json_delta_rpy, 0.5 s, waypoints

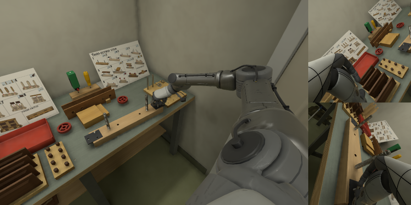R 642 -537 857, 33 -11 -94, 52 85 8, 0, tips 18 38 122, 19 61 124, 7 48 73, -11 45 65. L 575 239 1117, 0 0 -100, -94 34 0, 8, tips 17 -33 123, 18 -68 123, 6 -47 80, -11 -43 71. Base. Head -41 40. Camera 120 -57 1477, 58 -50 -65, -65 -76 0

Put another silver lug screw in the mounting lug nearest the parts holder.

{"right": {"position": {"x": 0.5, "y": -0.1, "z": -2.7}, "thumb": {"thumb_x": -1.0, "thumb_y": 3.0, "thumb_z": -1.2}, "index": {"index_x": 0.6, "index_y": -3.6, "index_z": -1.7}, "middle": {"middle_x": -0.1, "middle_y": 0.0, "middle_z": -0.1}, "ring": {"ring_x": 0.0, "ring_y": 0.0, "ring_z": -0.1}}, "left": {"position": {"x": -0.1, "y": -0.2, "z": 0.1}, "rotation": {"roll": -0.1, "pitch": 0.0, "yaw": 0.0}, "thumb": {"thumb_x": -0.2, "thumb_y": 0.1, "thumb_z": 0.0}, "index": {"index_x": -0.3, "index_y": 0.3, "index_z": -0.2}, "middle": {"middle_x": -0.2, "middle_y": -0.2, "middle_z": 0.3}, "ring": {"ring_x": 0.0, "ring_y": 0.0, "ring_z": 0.1}}, "head": {"pan": 0.1, "tilt": 0.0}}
